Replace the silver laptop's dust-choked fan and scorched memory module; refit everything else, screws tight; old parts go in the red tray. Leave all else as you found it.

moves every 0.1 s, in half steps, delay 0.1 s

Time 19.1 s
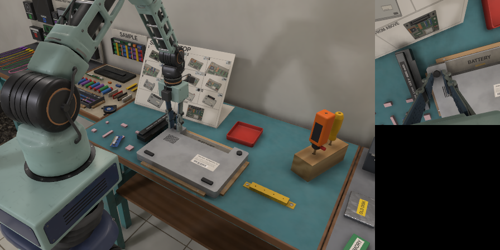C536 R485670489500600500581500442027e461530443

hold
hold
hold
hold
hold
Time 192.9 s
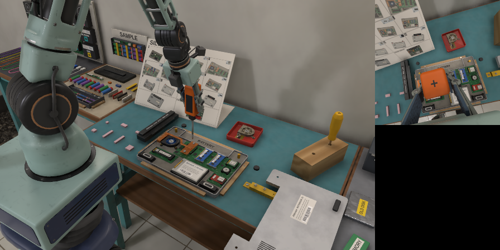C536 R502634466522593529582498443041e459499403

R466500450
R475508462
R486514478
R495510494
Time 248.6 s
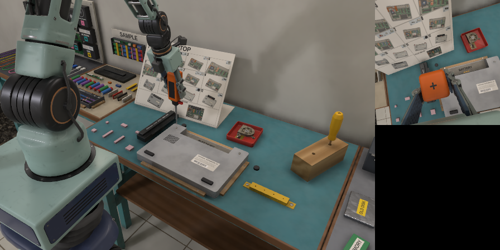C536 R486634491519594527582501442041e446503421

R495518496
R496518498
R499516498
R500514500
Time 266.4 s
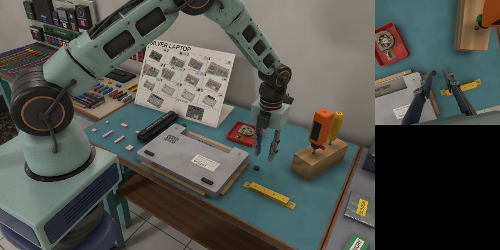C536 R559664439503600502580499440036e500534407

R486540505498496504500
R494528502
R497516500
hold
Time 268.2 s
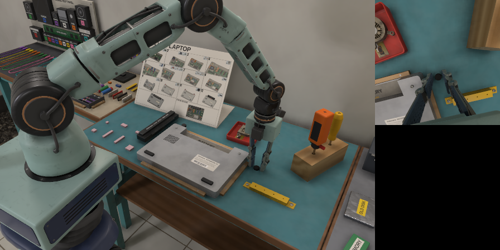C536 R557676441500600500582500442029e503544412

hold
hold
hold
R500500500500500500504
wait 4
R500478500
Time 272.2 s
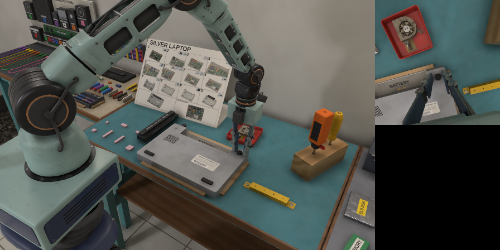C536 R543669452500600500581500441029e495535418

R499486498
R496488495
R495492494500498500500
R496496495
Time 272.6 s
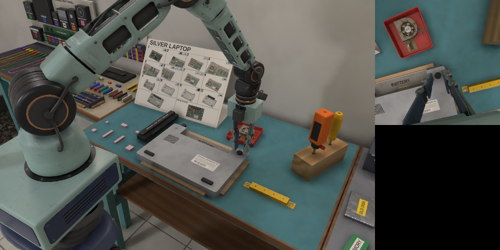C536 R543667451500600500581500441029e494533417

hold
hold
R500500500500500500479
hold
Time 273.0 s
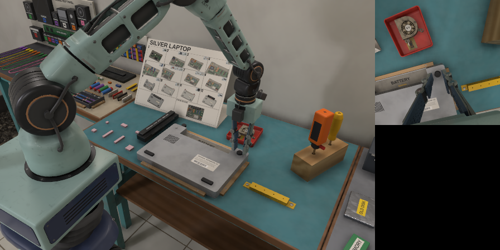C536 R542666451500600500582500442029e494532417

hold
hold
hold
hold
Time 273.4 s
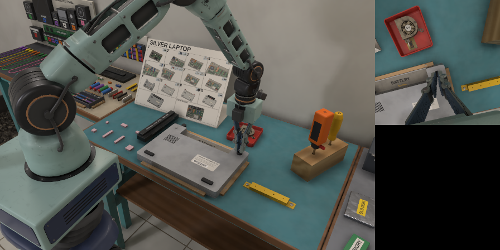C536 R542666451500600500582500442006e494532417

hold
R500504500
R500508500
R500510500
R500508500
hold
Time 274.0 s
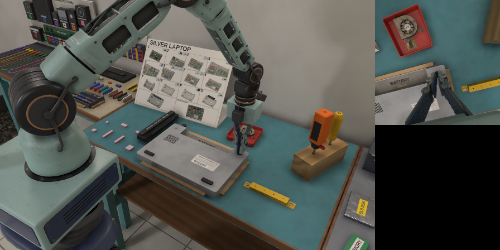C536 R542667451500600500582500442006e494533417

hold
R500512500
R500520500
R500528500
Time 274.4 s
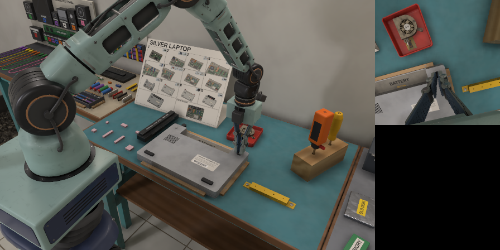C536 R542668451500600500582500442006e494534417

R498534501
hold
hold
R500526500
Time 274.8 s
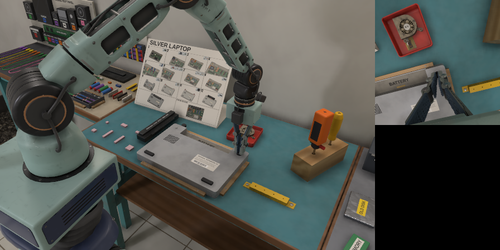C536 R542668451501600500582500442006e495534417

R500516500
R500508500
R500502503
hold
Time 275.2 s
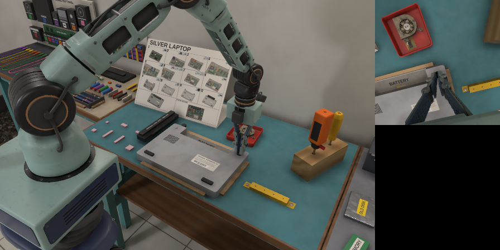C536 R542668451500600500582500442006e494534417

hold
R500496500500500500524
R500492500
R500492500
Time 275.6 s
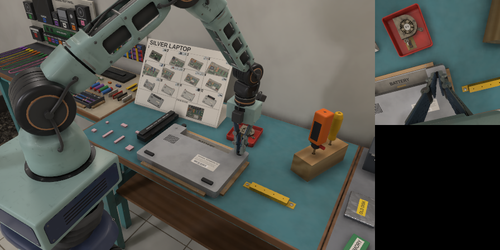C536 R542668451500600500581500442009e494534417

R500498500
R500506500
R500510500
R500510500
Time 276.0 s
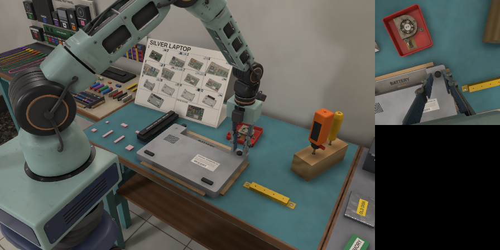C536 R542668451500600500581500442030e494533417

R500508500
R500506500
hold
hold
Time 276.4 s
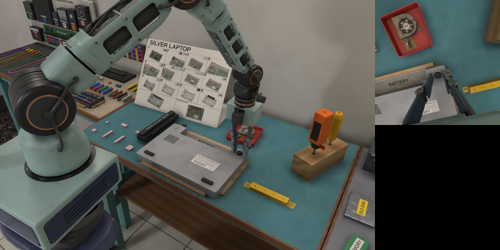C536 R542669451500600500581500442030e494534417

R500500500500500500487
hold
hold
hold
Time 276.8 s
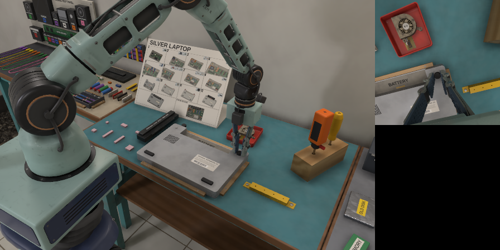C536 R542669451500600500581500442020e495534417

hold
hold
R500498500
hold
hold
R501496502
hold
hold
R501498502
R501500502500500500511
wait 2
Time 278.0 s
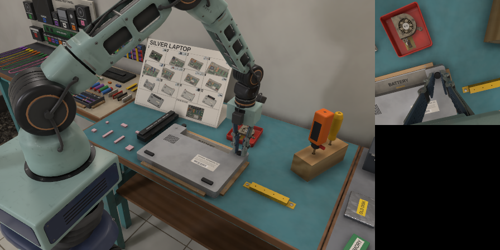C536 R542669451500600500581500442019e495535418

hold
hold
R499500498
hold
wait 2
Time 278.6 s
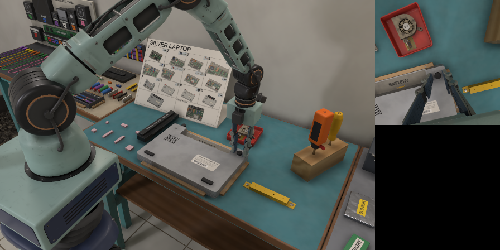C536 R542669451500600500581500442031e495535418

R497486502500500500505
R491474511
R470478534
R451490555
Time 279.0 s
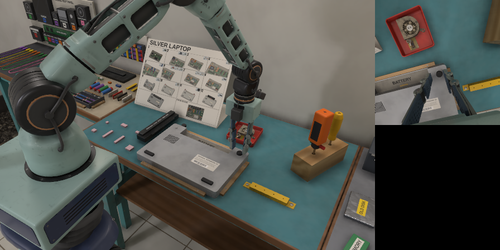C536 R541665453500600500581500442036e493533417

R437500570
R435500574
R432500577
R430500578
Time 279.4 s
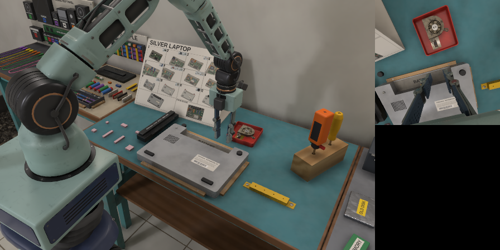C536 R527665468500600500581500442036e486531426

R430500578
R432500574
R432500574
R434500575
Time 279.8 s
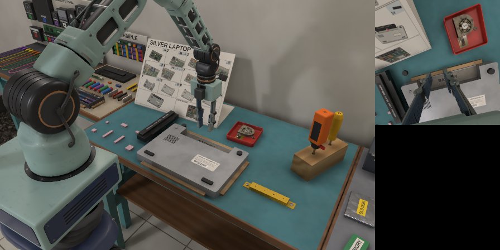C536 R512665485500600499581500442036e476532435

R432500577
R434504573
R446518559
R463530544
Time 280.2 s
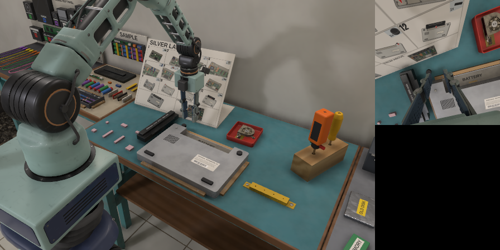C536 R499665499500600499581500442036e467536444

R479534522
R491528509
R498514501
R500504500
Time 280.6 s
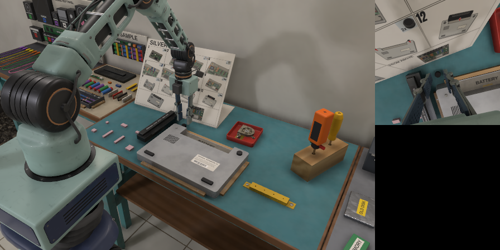C536 R493672505500600499581500442036e465542449

hold
hold
hold
R500510500
R500518500
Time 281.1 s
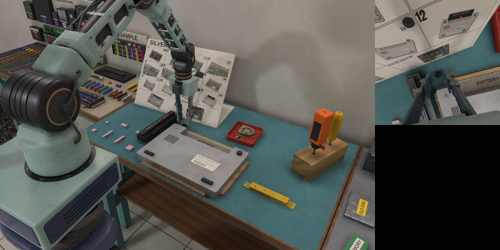C536 R493672505500600500581500442036e465542449

R500520500
R501516502
R500510500
hold
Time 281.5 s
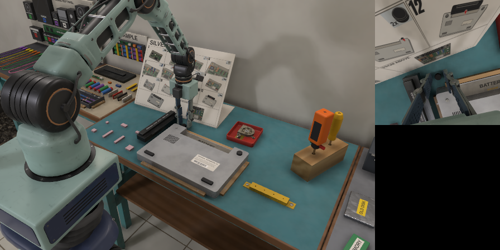C536 R493676505500600500581500442036e465545450

hold
R500500500502498499476
hold
R500500500500500500500
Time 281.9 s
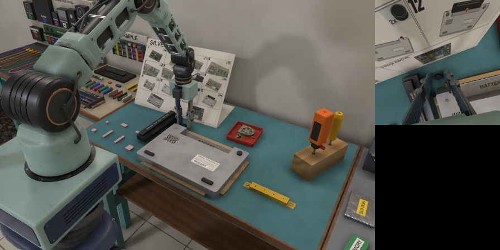C536 R493676505500600500582500443034e465545450

hold
hold
hold
hold
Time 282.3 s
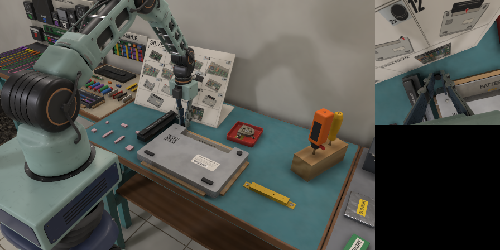C536 R493676505500600500582500442019e465545450

R500500500500500500504
hold
hold
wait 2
R500480500
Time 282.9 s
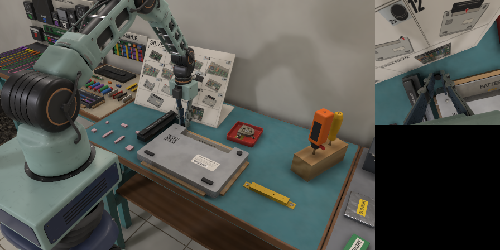C536 R493676505500600500582500442019e465545450

R499458498
R495448489
R488454474
R479472454
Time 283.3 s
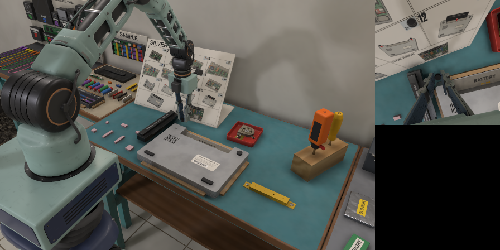C536 R492668504500600501582500442019e464539447

R471492440
R474500447
R483502463
R493500483
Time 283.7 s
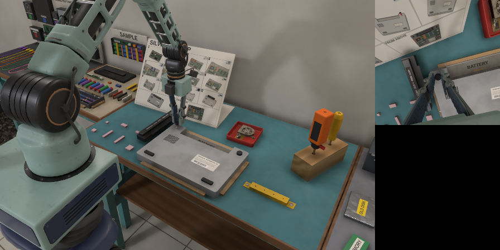C536 R487666493500600501582500443019e462530443

hold
hold
hold
hold
hold
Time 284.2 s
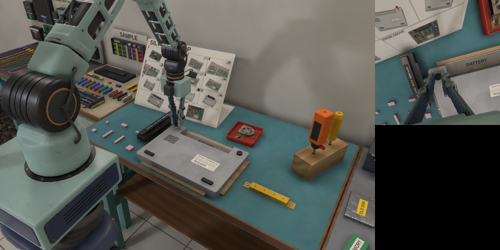C536 R487666491500600500582500443019e462529442

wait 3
R497508500
R497514500
R497516500
R498512501
R498508501
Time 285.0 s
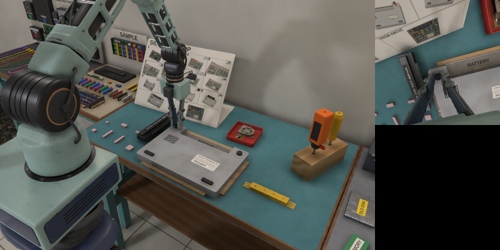C536 R486668491500600500582500443019e462530443

R500502500
hold
hold
R500500500500502500510
hold
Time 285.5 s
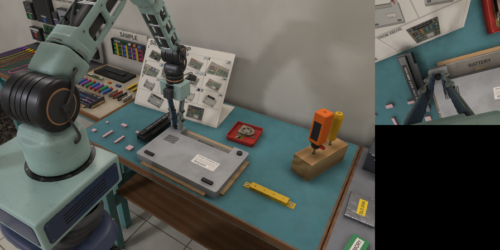C536 R486669491500600500582500442019e462531443

hold
hold
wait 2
R500496500
R500488500
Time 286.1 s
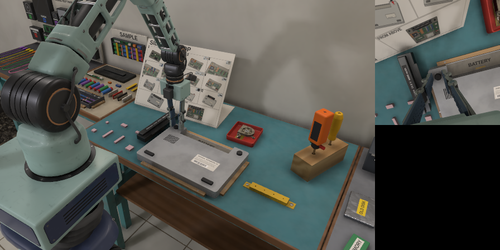C536 R486669491500600500581500442029e462531443

R498486497
R495490494
R495494494
hold
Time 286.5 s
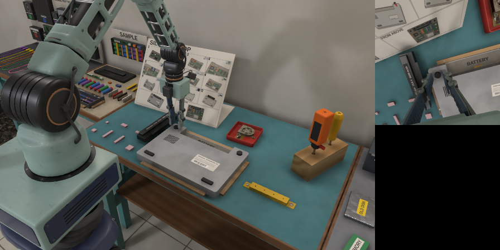C536 R486667491500600500581500442029e461529442

hold
R500500500500500500479
hold
hold
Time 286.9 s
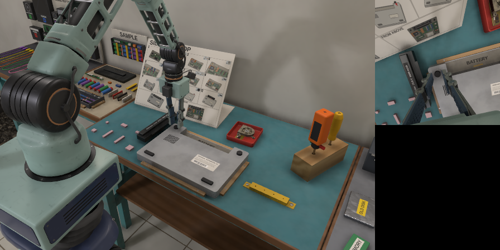C536 R485666490500600500581500442026e461528442

hold
hold
R500504500
R500508500
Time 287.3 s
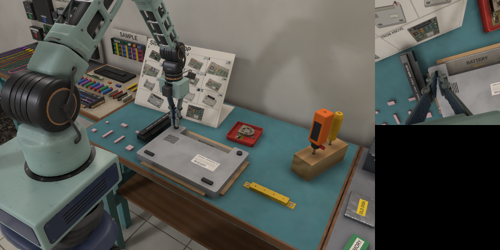C536 R485666490500600500581500442006e461528442

R500510500
R500508500
hold
hold
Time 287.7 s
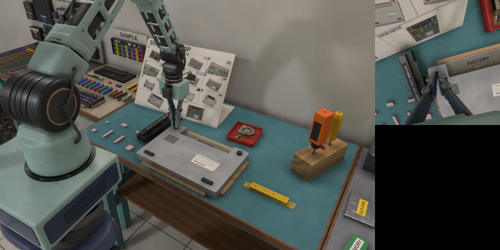C536 R485668490500600500581500442006e461529442

hold
R500512500
R500522500
R500530500
R498534501
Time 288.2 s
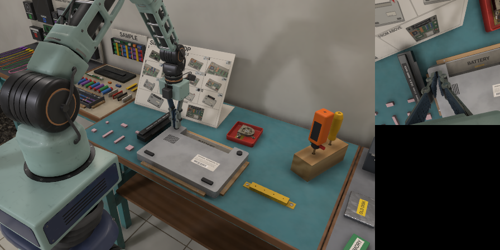C536 R485668490500600501581500442006e462530443

R498536501
R498534501
R498526501
R498516501
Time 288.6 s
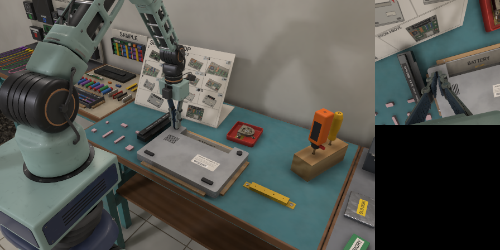C536 R485668490501600501581500442006e462530443

R498508501
R498504501
R498502501
hold
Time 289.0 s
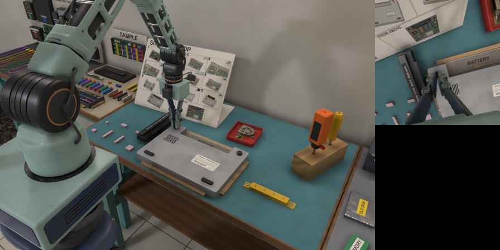C536 R485668490500600500581500442006e461530443

hold
R498496501501500502524
R498492501
R503492500500500500500
R502498499
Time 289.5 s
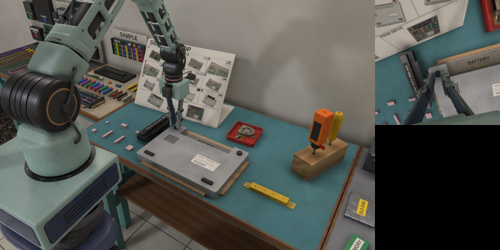C536 R485667490500600501581501442025e462529442

R500506500
R500510500
R500510500
R500510500
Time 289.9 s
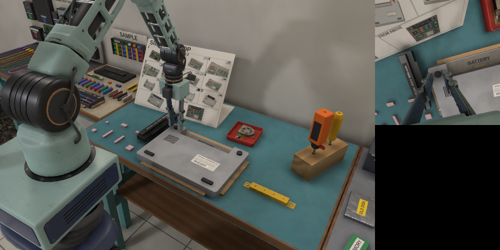C536 R485668490500600500581500442030e462529442

hold
hold
R500500500500500500487
hold
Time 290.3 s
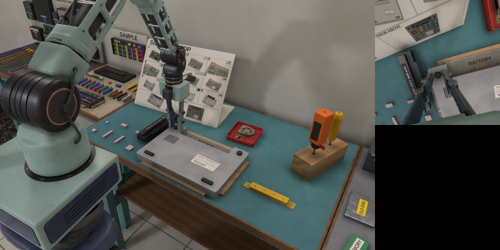C536 R485669490500600500581500442030e462530443

hold
hold
hold
hold
R500498500
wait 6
R500496500
hold
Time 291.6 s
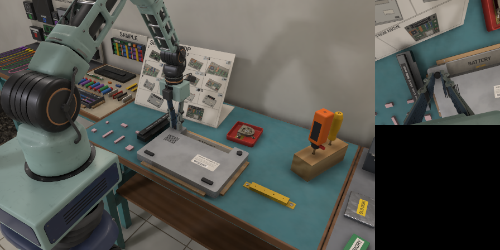C536 R485669490500600500581500442019e462530443

hold
hold
R500498500500500500512
hold
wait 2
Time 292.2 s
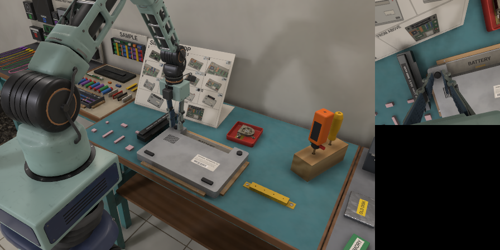C536 R485669490500600500581500442032e462530443

hold
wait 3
R500502500
hold
hold
